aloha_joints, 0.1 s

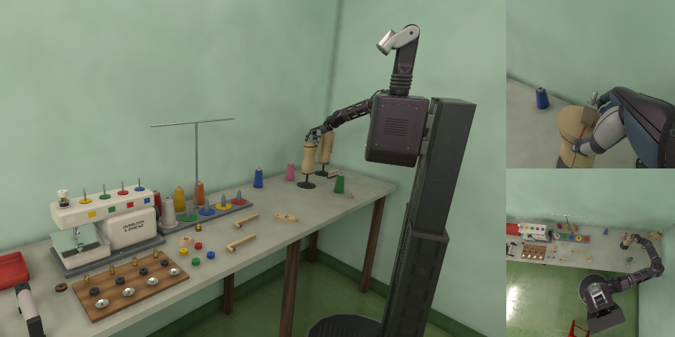R joints 30 98 -59 81 145 -26 -16, 419 -528 250, 21 43 -88, 90 -43 1, 35, tips 14 6 105, 13 70 105, 5 38 53, -9 35 47, -18 35 43. Torso joints 761. Base. Camera 107 1169 625, 34 -89 -30, -93 -37 5
[0.521, 1.709, -1.030, 1.416, 2.534, -0.452, -0.274, 0.44, 0.014, 0.006, 0.105, 0.013, 0.070, 0.105, 0.005, 0.038, 0.053, -0.009, 0.035, 0.047, -0.018, 0.035, 0.043, 0.761, 0.000, 0.000, 0.000]

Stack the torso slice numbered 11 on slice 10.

[0.521, 1.699, -1.042, 1.413, 2.541, -0.440, -0.287, 0.25, 0.014, 0.023, 0.104, 0.014, 0.055, 0.104, 0.005, 0.038, 0.053, -0.009, 0.036, 0.047, -0.018, 0.035, 0.043, 0.761, 0.000, 0.000, 0.000]
